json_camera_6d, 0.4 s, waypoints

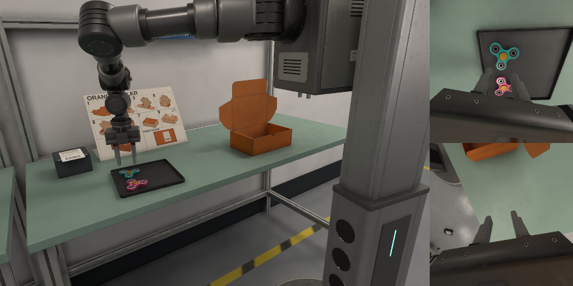R 439 -234 1334, 3 95 32, -54 -25 80, 41. L -312 64 964, 3 95 33, 97 -10 20, 42. Base. Camera 434, -3 -95 -32
{"right": {"position": [0.439, -0.234, 1.334], "rotation": [-0.839, 0.198, -0.508, -0.544, -0.253, 0.800], "gripper": 0.041}, "left": {"position": [-0.312, 0.064, 0.964], "rotation": [-0.222, -0.311, 0.924, 0.975, -0.099, 0.201], "gripper": 0.042}, "base": [0.000, 0.000, 0.000]}

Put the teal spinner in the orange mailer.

{"right": {"position": [0.439, -0.234, 1.334], "rotation": [-0.839, 0.198, -0.508, -0.544, -0.253, 0.800], "gripper": 0.041}, "left": {"position": [-0.309, 0.115, 0.980], "rotation": [-0.213, -0.309, 0.927, 0.976, -0.101, 0.190], "gripper": 0.042}, "base": [0.000, 0.000, 0.000]}
